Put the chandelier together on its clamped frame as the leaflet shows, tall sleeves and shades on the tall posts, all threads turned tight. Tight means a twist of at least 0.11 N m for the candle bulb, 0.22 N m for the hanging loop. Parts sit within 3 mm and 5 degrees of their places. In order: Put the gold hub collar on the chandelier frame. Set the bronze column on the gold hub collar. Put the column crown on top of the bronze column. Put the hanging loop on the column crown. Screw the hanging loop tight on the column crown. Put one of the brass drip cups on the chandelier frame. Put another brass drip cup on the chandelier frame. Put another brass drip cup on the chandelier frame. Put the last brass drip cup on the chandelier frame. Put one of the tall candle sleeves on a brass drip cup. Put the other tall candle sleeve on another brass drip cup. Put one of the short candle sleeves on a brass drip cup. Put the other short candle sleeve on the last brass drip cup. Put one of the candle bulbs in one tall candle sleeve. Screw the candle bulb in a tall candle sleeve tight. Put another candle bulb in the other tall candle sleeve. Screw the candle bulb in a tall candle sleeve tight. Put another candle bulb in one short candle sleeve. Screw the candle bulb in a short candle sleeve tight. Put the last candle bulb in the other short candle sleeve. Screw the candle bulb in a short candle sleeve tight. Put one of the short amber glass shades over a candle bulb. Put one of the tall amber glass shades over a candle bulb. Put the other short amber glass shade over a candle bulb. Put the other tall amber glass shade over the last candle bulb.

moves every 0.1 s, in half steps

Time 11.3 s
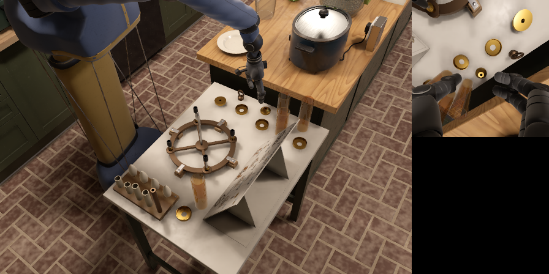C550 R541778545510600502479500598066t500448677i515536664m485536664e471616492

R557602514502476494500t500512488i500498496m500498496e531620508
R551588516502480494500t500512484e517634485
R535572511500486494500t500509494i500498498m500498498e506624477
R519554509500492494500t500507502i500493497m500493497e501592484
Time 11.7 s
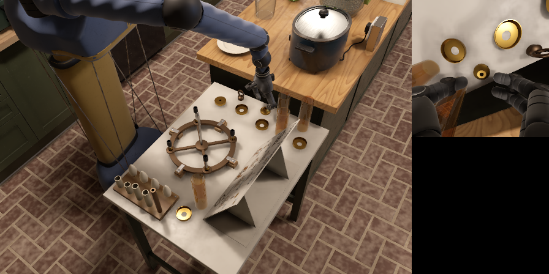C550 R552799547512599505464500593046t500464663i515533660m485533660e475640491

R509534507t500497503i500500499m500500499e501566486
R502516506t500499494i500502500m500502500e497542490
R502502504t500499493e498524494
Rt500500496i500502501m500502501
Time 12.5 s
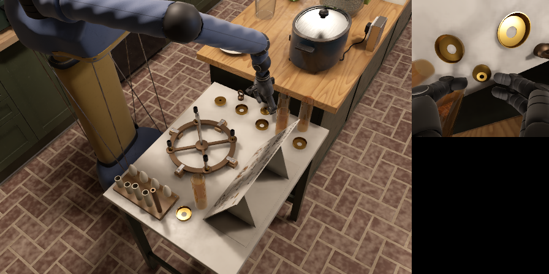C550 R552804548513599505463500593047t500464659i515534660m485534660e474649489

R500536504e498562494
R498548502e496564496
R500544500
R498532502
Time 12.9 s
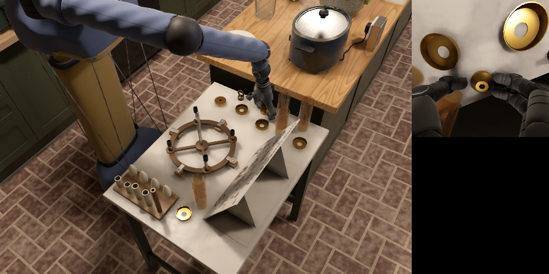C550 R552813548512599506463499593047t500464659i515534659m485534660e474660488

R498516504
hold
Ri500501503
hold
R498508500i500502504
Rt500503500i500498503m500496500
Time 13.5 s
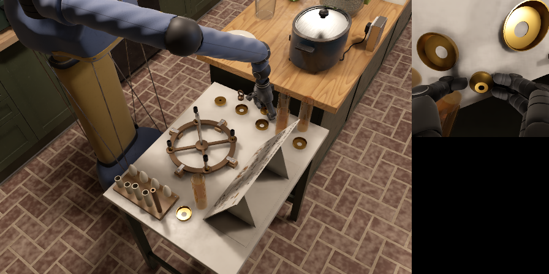C550 R552814548512599506463499593047t500464658i515533658m485534660e474661489

R498502500t500504500i500496503m500495500
R498496500m500495500
Rt500506500i500497502m500495500
Ri500496501m500499500
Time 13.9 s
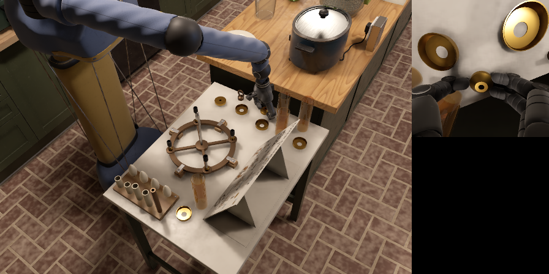C550 R552813548512599506463499593039t500469659i515530659m485529660e474661488

Rt500499500i500495501m500501500
Rt500499499i500500501m500499499
Rt500502499i500499500m500496499
Rt500504499
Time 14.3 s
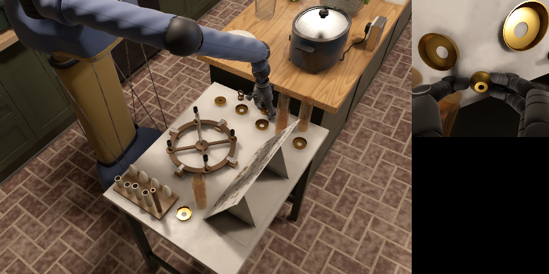C550 R552813548513599505463500593037t500469658i515529659m485529660e474661488

R500498500
R500494500i500499500
R498474502
R496450500m500496499
R481420489t500503499i500498500e488440473
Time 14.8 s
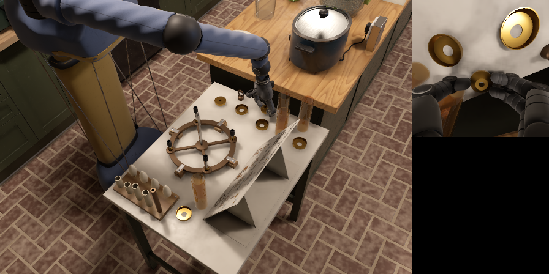C550 R552808548513599505463500593036t500470659i515528660m485529660e473657486

R460402479m500496498
R443396464t500504498i500497499m500495498
R428404453500498502500t500505498
R420410446t500506498i500496499m500494498e440426422
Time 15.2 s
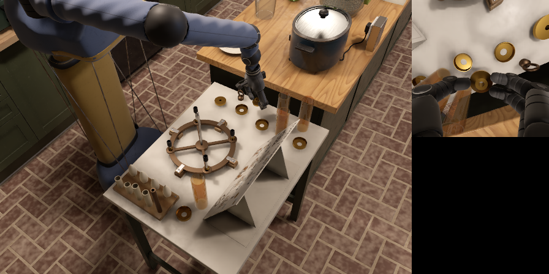C550 R539786539514599505462500593036t500470659i515528660m485529660e465641473

R416414444e436428427
R414420444e430434427
R411422442e427438429
R409426441e418442428
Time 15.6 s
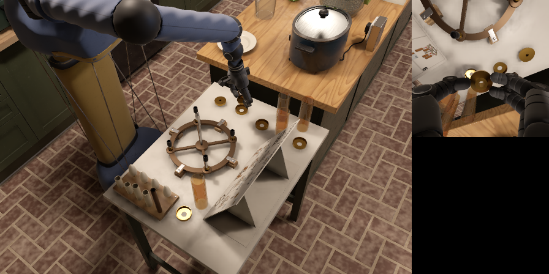C550 R524772528514599505462500593036t500470659i515528660m485529660e450626457

R409428439500498504500e412446428
R407432437e407450431
R405432437e401452433
R403436439e395458436
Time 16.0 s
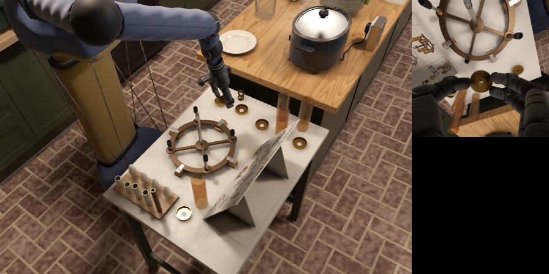C550 R502756513513599506462500592036t500470659i515528660m485529660e430614443

R405440437e391460440
R407448439e392470444
R413458442
R428480453e410516449
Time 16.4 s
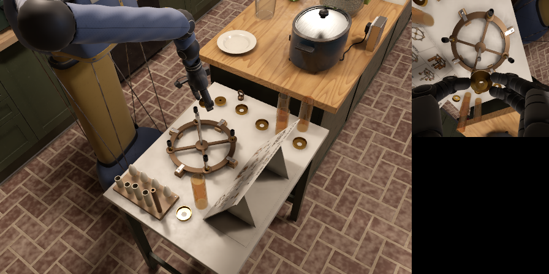C550 R484746500513599506462500592036t500470659i515528660m485529660e408607431

R447502466e432544453
R471526482
R490538495
R498532504t500507497i500495498
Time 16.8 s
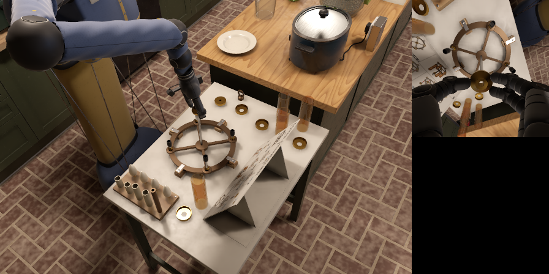C550 R478751496512599506461499592036t500470659i515528660m485529660e400615425

R500518504
hold
hold
hold
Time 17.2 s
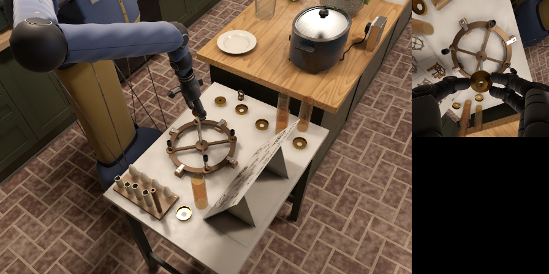C550 R478753496512599505462500592036t500470659i515528660m485529660e401617424

hold
R500498504
hold
hold
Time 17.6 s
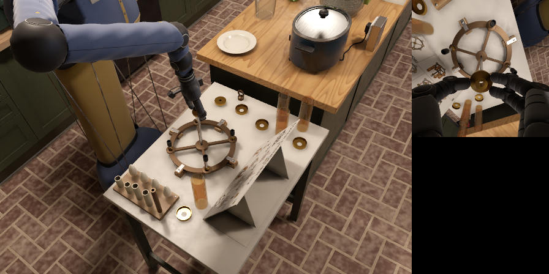C550 R479754497512599505462500592036t500470659i515528660m485529660e401617424

hold
R498496504
R498494506
hold
R498496504500498500500
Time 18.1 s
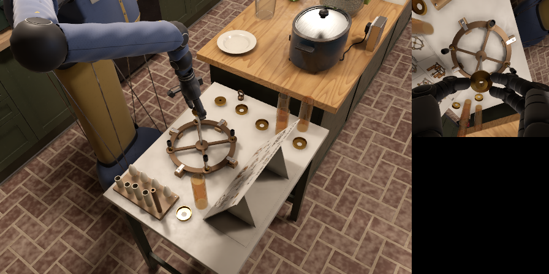C550 R478753497512599505461500592036t500470659i515528660m485529660e401617425

R498498504
hold
R500498504502500498500
R502502502506500494500
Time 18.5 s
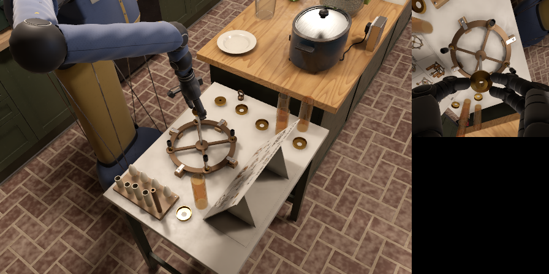C550 R479753497513599507461499592036t500470659i515528660m485529660e400617424

R502506500507500489500
R500508500505500490500
R498508502
R498512504
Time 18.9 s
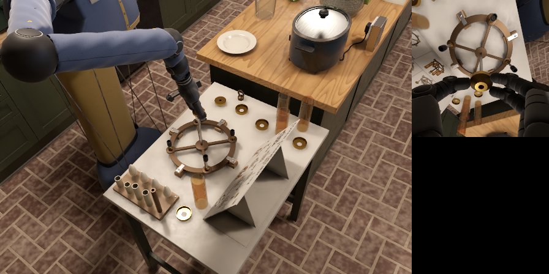C550 R479755497518598510461498592036t500470659i515528660m485529660e395621421

R500514504
R500496504
R498488504
hold
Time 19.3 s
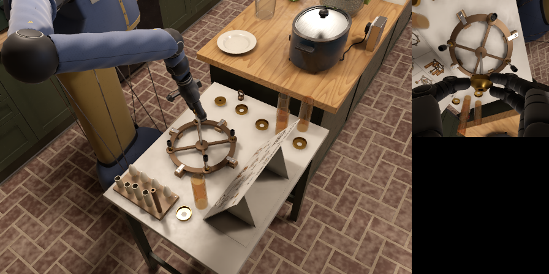C550 R479755497518598510461498592035t500470659i515526659m485529661e395621421

hold
hold
hold
R498496504502500498500
R498496502502500496500
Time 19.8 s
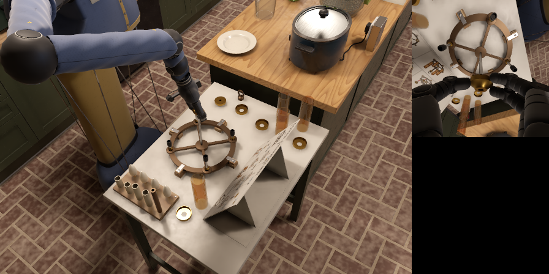C550 R479755497519598511461498592035t500470659i515526659m485529661e394621421

R496496500503500490500
R494496502505500486500
R494496500507500481500
R494496500506500479500
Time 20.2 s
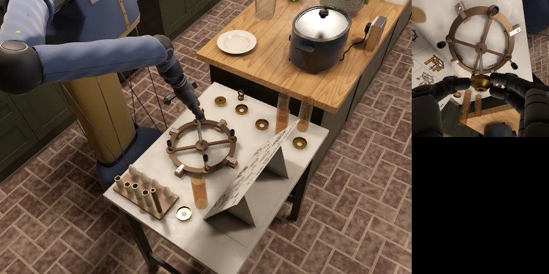C550 R479755497529595514461499592035t500470659i515526659m485529661e385626417

R494496500508500477500
R494498502508500475500i500498499m500492497
R494498502508500475500
R494496500508500475500
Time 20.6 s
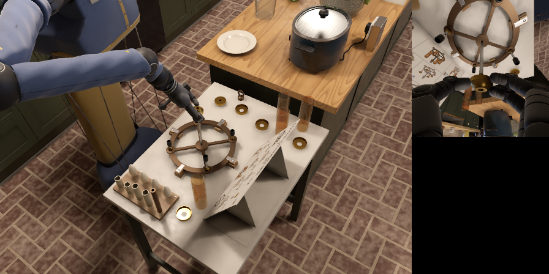C550 R478755497543589518461500592035t500470659i515527659m485529661e370634412

R494496500508500479500e421540486
R496496500507500481500
R498496502505500486500
R496498502503500492500
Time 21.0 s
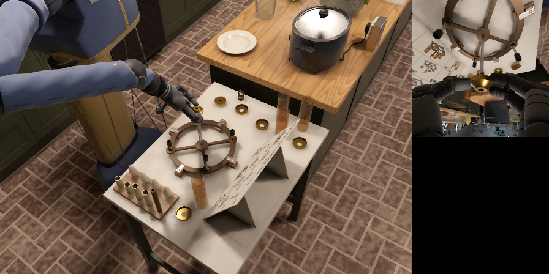C550 R478754496554581522461501592034t500471659i515527659m485528661e358640410

R498498502
R500498504502500498500
hold
hold
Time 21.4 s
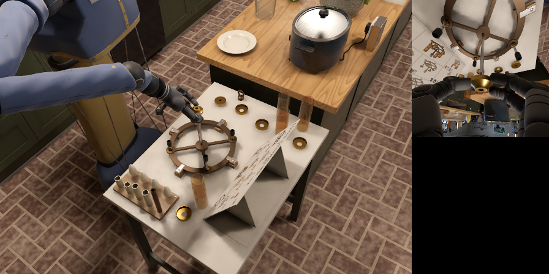C550 R478754496555580523461500592034t500471659i515527659m485528661e355642410

hold
R500502504
R502506506
R504508506
R502508504
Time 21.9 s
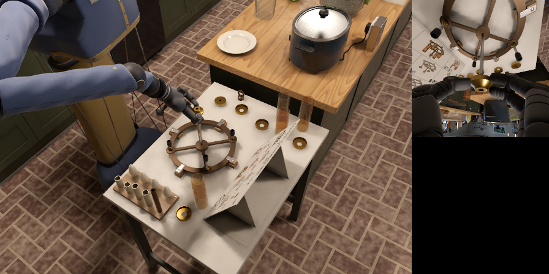C550 R478755497555580523461500592034t500471659i515527659m485528661e357643410

R500508502
R498508502e492520499
R498508502e492524499
R498510504
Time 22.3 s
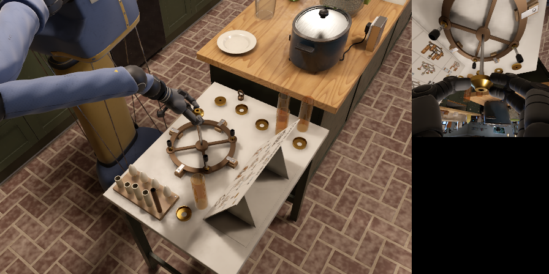C550 R478758497555580523461500592034t500471659i515527659m485528661e356645409

R500510502
R500508504
R498508504e492516499
R498506504e488518499
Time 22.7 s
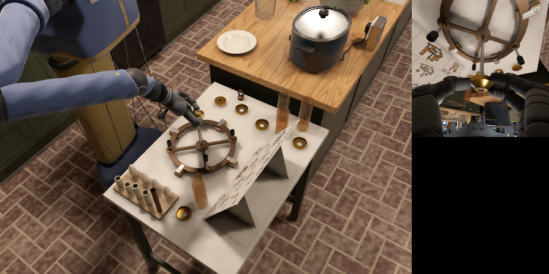C550 R478761497555580523461500592034t500471659i515527659m485528661e357648409

hold
hold
Ri500498501m500492496
hold
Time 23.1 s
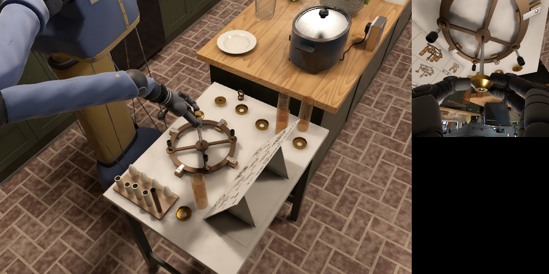C550 R478761497555580523461500592034t500471659i515527659m485529661e356649409

R500508502
R500526502500496500500
R500544502500492500500
R500554500500486500500
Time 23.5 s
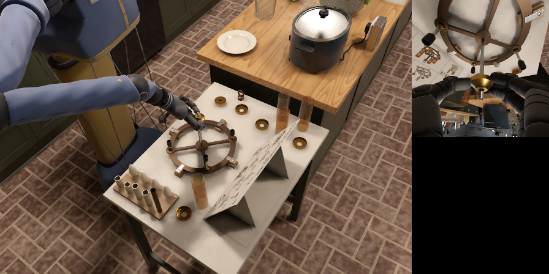C550 R478767497554580525458500591035t500471659i515527660m485529661e357652409

R500558502500482500500e506526500
R500560500500478500500e510524501
R500560502500476500500e516524503
R500562500500478500500e518524503
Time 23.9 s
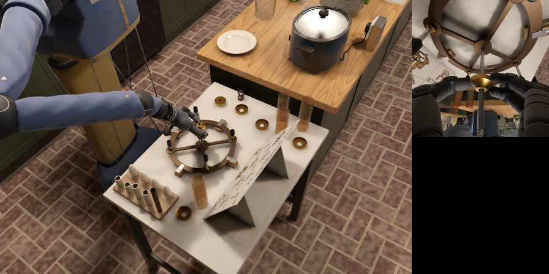C550 R478780497549580533445500583035t500471659i515527660m485529661e361657410

R502558500500480498500
R500560500500484498500
R500560500498492502500e506550504
R500560502496496504500e512550505
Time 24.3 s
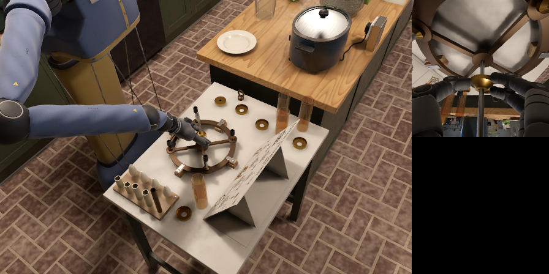C550 R479793496545581538436500577035t500471659i515527660m485529661e365664410

R500554502494500504500
R500546502494500504500
R500534504496500504500
R500522502
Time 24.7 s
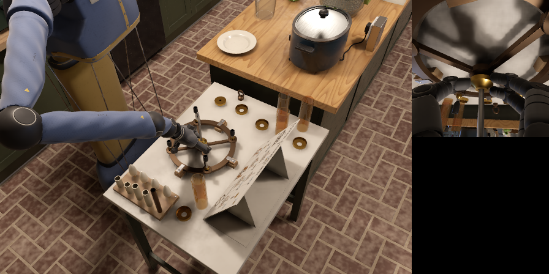C550 R479803497542583537435500576035t500471659i515527659m485529661e369670412

R500514500
Ri500497500m500492497
hold
R500512500498500498500
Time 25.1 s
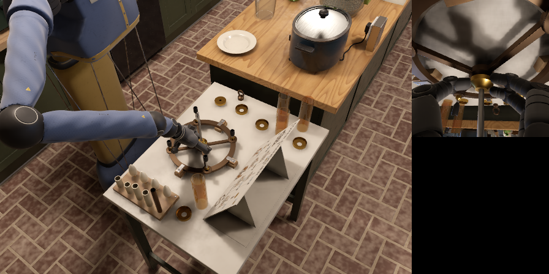C550 R479804497542583536435499576035t500471659i515527657m485529660e370670412

hold
hold
R498506500496500500500
R498502500492500505500
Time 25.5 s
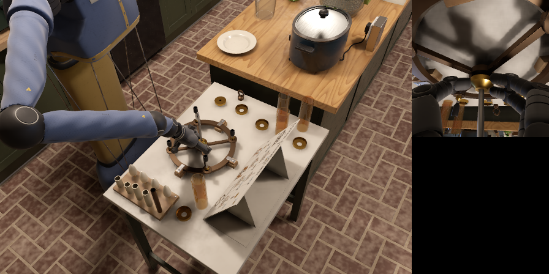C550 R479804497541584535436499577034t500471658i515526656m485529660e371670412

R500502502489500509500
R500500504487500513500
R500500504485500515500
R500500504485500515500
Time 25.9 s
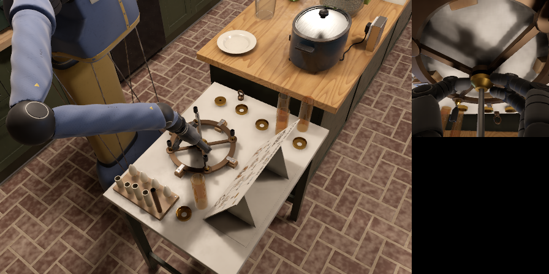C550 R479804497535589529436500577034t500471659i515526658m485529661e380667413

R500500504487500511500
R498500504491500509500e539484509
hold
R500498502
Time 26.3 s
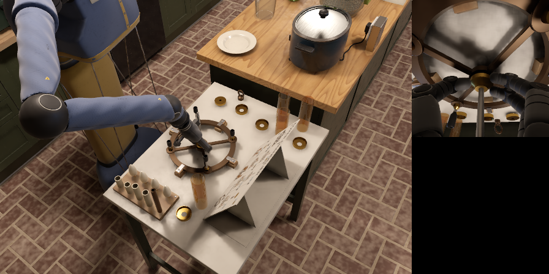C550 R478804497528593522436501577035t500471659i515526659m485529660e387664415

hold
Ri500496499m500493498
Rt500504498i500497499m500494498
R500498504t500501500i500499500m500498500
R500496504t500499500i500501500m500501500
R500494504t500498500i500502500m500502500
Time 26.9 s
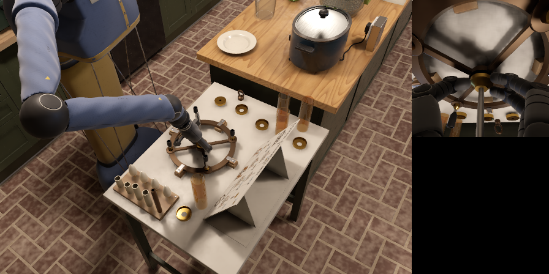C550 R478804497528594522436501577036t500470659i515528659m485530660e388664415

R500488504t500496500i500504500m500504500
R498472504t500495500i500504500m500505500
R498452502m500503500
R498430502i500503500
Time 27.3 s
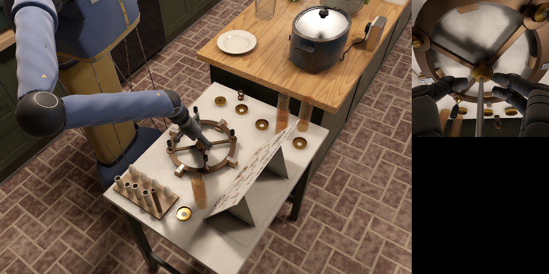C550 R478797497528594522436501577045t500465659i515532659m485534661e386661415

R498416504e481452491
R498416502i500502501
R496422494498500504500
R484432469496500506500
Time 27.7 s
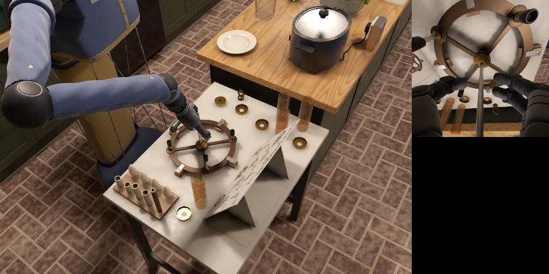C550 R478783496527594522436501577047t500465659i515534660m485534661e382652413

R469440438495500508500e447456490
R456448415493500511500e431456487
R446452402491498511500e425462490
R444460396489498513500e425466490
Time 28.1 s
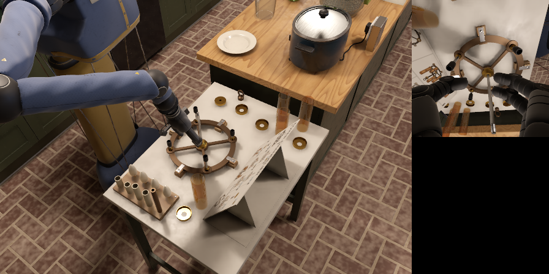C550 R468771477521596517435501576047t500465659i515534660m485534661e369643411

R444466394489500513500e433474495
R446470392489500515500e440476497
R446474392489500515500
R444476392489500515500e440510497
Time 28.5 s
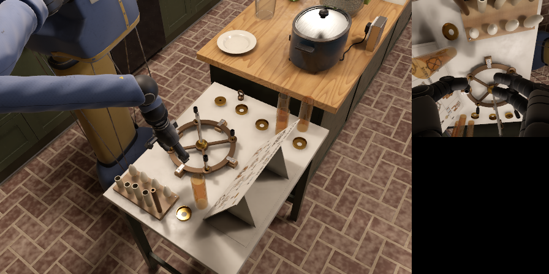C550 R458766456513598511435500576047t500465659i515534660m485534661e354638410

R444478390489498513500e442516498
R442486390489498513500
R446490392489500513500
R451498403489500511500
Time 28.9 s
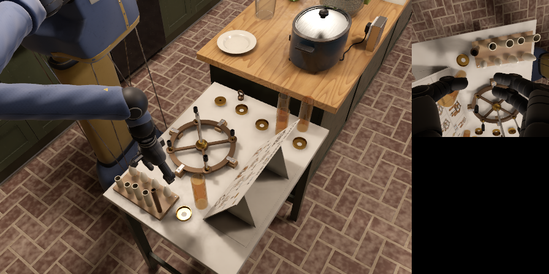C550 R446762433505600505434500576047t500465659i515534660m485534661e342640410

R458508421491500509500e482504501
R470522446492500507500e496504500
R484530471494500504500
R493526490
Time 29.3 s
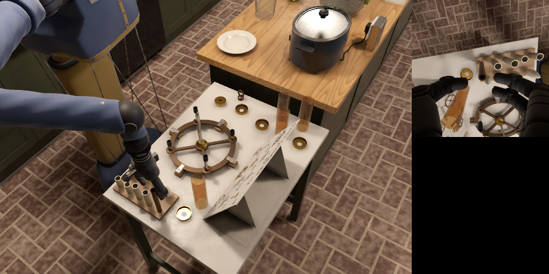C550 R439768420501600500434500575047t500465659i515534660m485534661e339641410

R498514498
R500504502
hold
hold
hold
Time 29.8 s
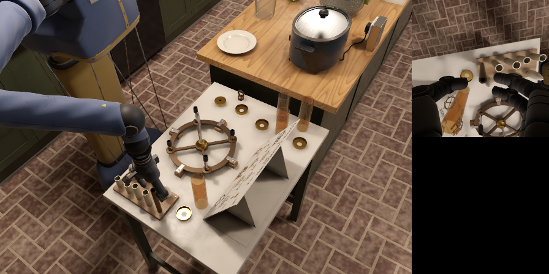C550 R439769420501600500434501575047t500465659i515534660m485534661e339642410

hold
hold
hold
R500496502
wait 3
Rt500507500i500492500m500492500
Rt500511500i500488500m500489500
Rt500506500m500493500
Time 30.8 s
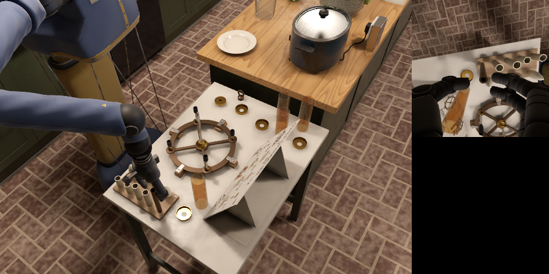C550 R439769420501600500434501575039t500468659i515530660m485530661e340642410

Rt500503500i500495500m500494500
Rt500501500i500498500
Rt500502500
Rt500498499m500499499
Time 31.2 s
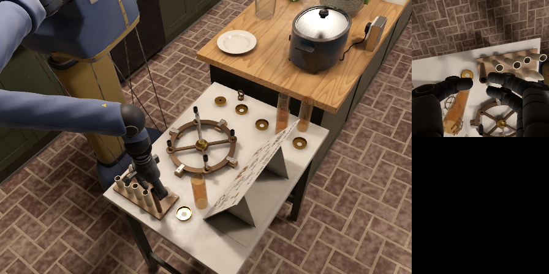C550 R439769420501600500434501575026t500474659i515522660m485522660e340642410

Rt500501499i500498500m500498499
R498508502500500502500t500502500i500499500m500500499
R496526502t500503499m500499499
R494540502500500502500t500502500i500501500m500501500
R494544502
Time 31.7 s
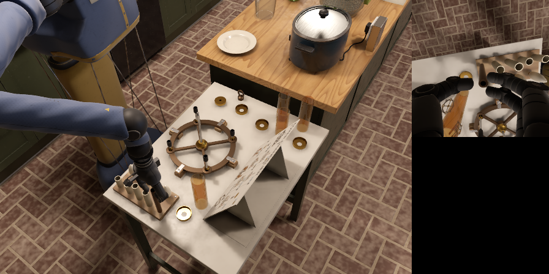C550 R439774420499600500434499575023t500476658i515521660m485522659e342643409

R498536502
R498522504
R500508504
hold
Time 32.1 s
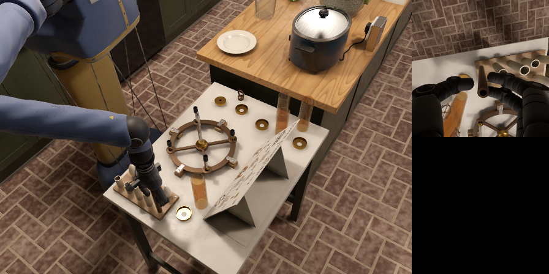C550 R439780420499600500434499575023t500477658i515522660m485522660e343646409

hold
R498496502
hold
hold
Rt500504500i500496500m500496500
